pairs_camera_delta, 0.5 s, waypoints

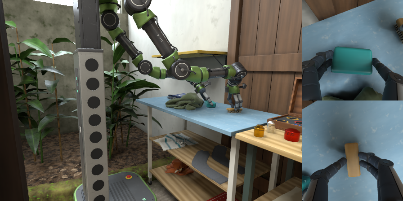R 513 39 1119, 21 96 20, 16 17 -97, 28, tips 0 -23 145, 12 22 147, -12 23 147. L 415 12 1293, 58 81 9, -9 17 -98, 90, tips 0 54 145, 12 -54 146, -12 -54 146. Base. Camera 1073, 0 -98 -18

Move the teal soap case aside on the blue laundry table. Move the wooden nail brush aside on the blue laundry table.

R: position x=-5 y=-35 z=-10 grip=-23 thumb thumb_x=+0 thumb_y=+6 thumb_z=-1 index index_x=+0 index_y=-5 index_z=-1 middle middle_x=+0 middle_y=-7 middle_z=-2 | L: position x=-10 y=-37 z=-6 rotation rx=+0.0 ry=-0.7 rz=-1.5 grip=-15 thumb thumb_x=+0 thumb_y=-9 thumb_z=+1 index index_x=+0 index_y=+8 index_z=+0 middle middle_x=+0 middle_y=+8 middle_z=+0 | base forward=+0 left=+0 turn_left=+0.0
